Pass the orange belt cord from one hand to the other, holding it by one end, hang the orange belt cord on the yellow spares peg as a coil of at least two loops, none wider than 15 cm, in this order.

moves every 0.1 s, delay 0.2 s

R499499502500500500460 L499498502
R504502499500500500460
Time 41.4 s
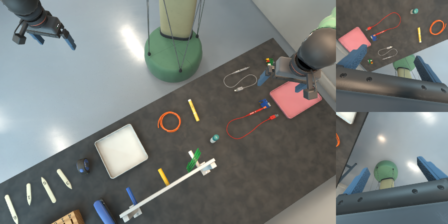C573 R400671365500600500402500520110e326632467 L588665321500600500402500520110e670627417

R511507495500499500460
R520514489500498500460
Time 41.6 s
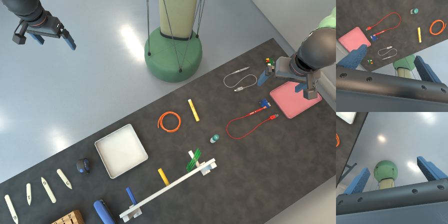C573 R400671365500600500402500520110e326632467 L588664321500600500402500519110e670627417

R527520484500497500460
R534525480500497500460 L500499501
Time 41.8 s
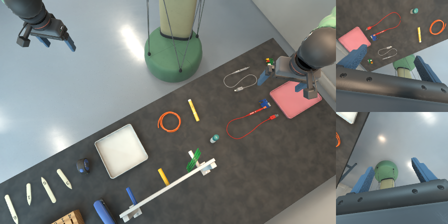C573 R403673363500600500402500519075e327633465 L588664321500600500402500519110e670627417

R538528478499497500467e524508460
R541530478499497500500
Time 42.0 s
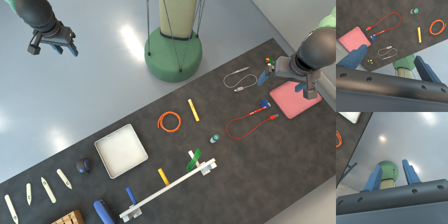C573 R409678359500600501401500516037e330634459 L588664321500600500402500520110e670627417

R541530478499496500500
R540530478500496499500
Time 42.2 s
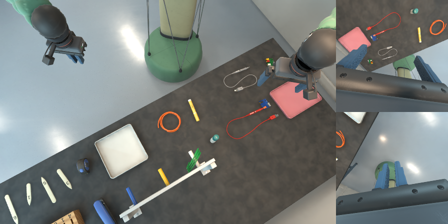C573 R418685354500600500401500514014e334636452 L588665321500600500402500520110e670627417

R539529478499496499500
R539530477499496500500
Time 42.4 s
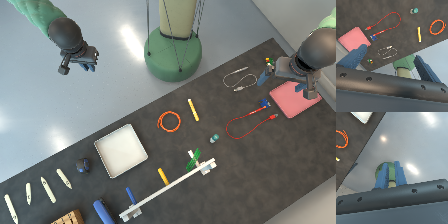C573 R426691349499600500401499512014e339638444 L588665321500600500402500519110e670627417

R539529477499497500500e535515462 L498498501
R541531477500497500500e538515462 Le494499493
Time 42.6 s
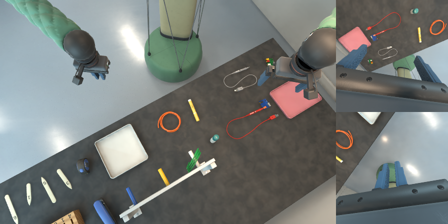C573 R435698344500600500400500509014e345641437 L588665321500600500402500519110e670627417

R540530478499496500500e538516465
R538532478499496500500e539520467
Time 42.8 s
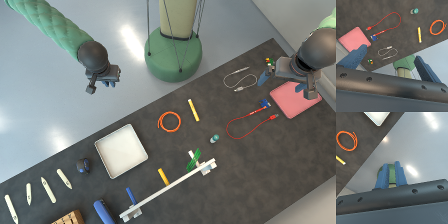C573 R443704338500600500400500507014e352644430 L588664320500600500402500519110e670627417

R538529478499497499500
R538534479500497499500
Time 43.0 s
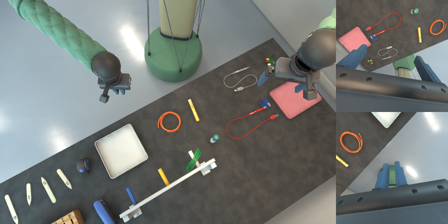C573 R452711333499600500400499503014e359646423 L588665320500600500402500520110e670627417

R536534479499497500500
R534536480499497500500 L499498502
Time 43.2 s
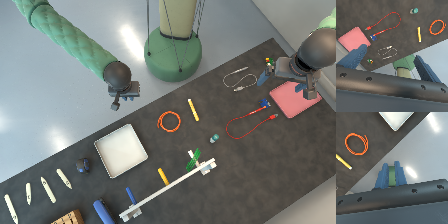C573 R460718328500600500400500501014e366650417 L588665321500600500402500519110e670627417

R533538482499497500500
R531541482499497500500
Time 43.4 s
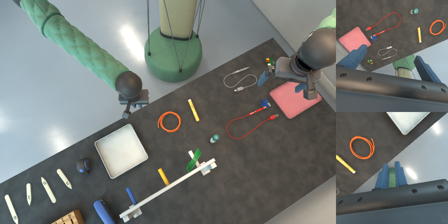C573 R468726323500600500400500499014e374654411 L588665320500600500402500520110e670627417

R528543484499497500500
R524542486
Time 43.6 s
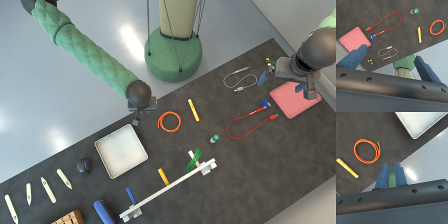C573 R475734319500600500400500497014e382658407 L588665321500600500402500519110e670627417

R519540490499498499500
R513531493
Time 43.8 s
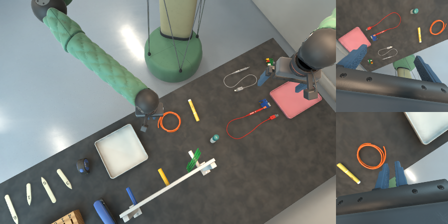C573 R481744316500600500400500495014e389663404 L588665321500600500402500519110e670627417

R508523496500499500500
R504512498
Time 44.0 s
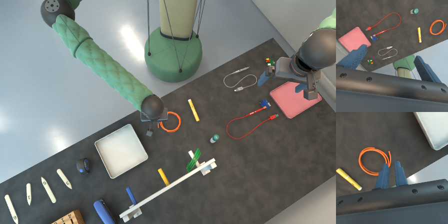C573 R485752313500600500400500494014e395668402 L588665321500600500402500519110e670627417

R501504500
hold
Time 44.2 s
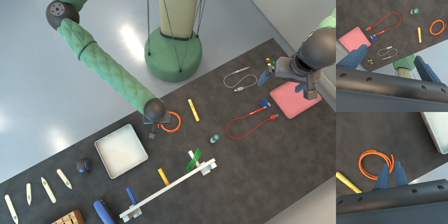C573 R486757312500600501400500493014e398671401 L588665321500600500402500519110e670627417

hold
hold
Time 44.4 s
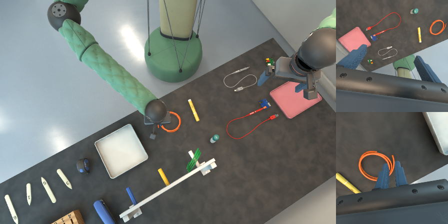C573 R487757312500600500400500493014e399672401 L588665321500600500402500519110e670627417

R499499501
hold
R499498502
R498497502
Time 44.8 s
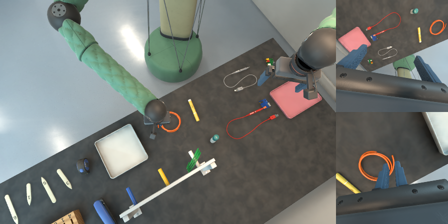C573 R487757312500600500400500493014e399672401 L588665321500600500402500519110e670627417

hold
hold
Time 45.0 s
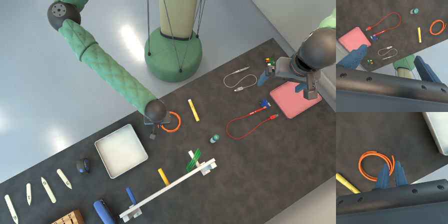C573 R487757312500600500400500493014e399672401 L588665321500600500402500520110e670627417

R500499501
R499506499
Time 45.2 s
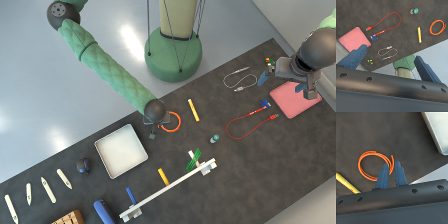C573 R486757312500600500400500493014e399672401 L588665321500600500402500520110e670627417

R498513497
R498521495499499500500
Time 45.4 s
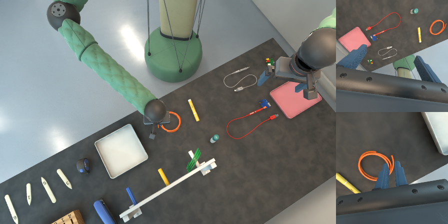C573 R486757312500600500400500493014e399672401 L588665321500600500402500520110e670627417

R498525494
R498525496
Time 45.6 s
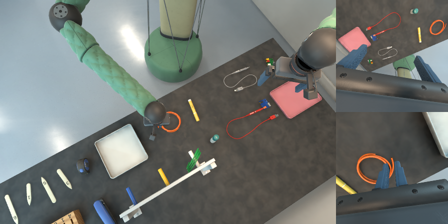C573 R486761311500600500400500493014e400674401 L588665321500600500402500519110e670627417

R498520499
R499515501
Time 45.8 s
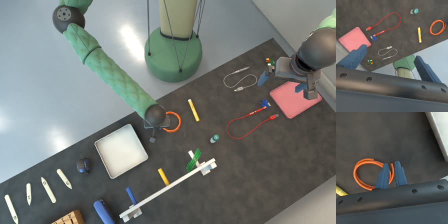C573 R486767310500600500400500492014e402677401 L588665321500600500402500519110e670627417

R500511501
hold
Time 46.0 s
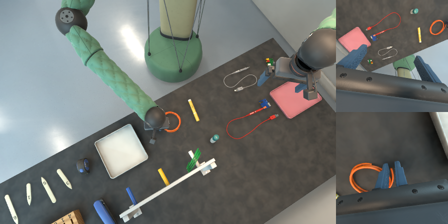C573 R485771309500600500400500492014e403679401 L588665321500600500402500520110e670627417

R499503501
hold
